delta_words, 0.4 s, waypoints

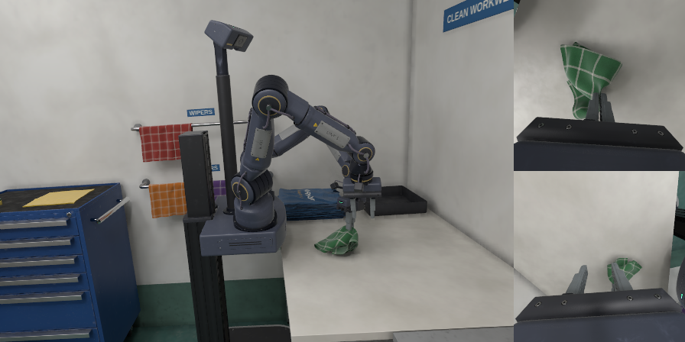R 316 398 1039, 11 97 21, -96 4 29, 44. L 325 523 1239, -8 100 0, 84 7 54, 3. Base. Camera 1420, -1 22 98, 100 7 0

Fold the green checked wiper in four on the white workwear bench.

R right 0 tipaway 0 L right 34 down 25 near 4 tipnear 1 cw 10 tipleft 2 close 2 B500500500
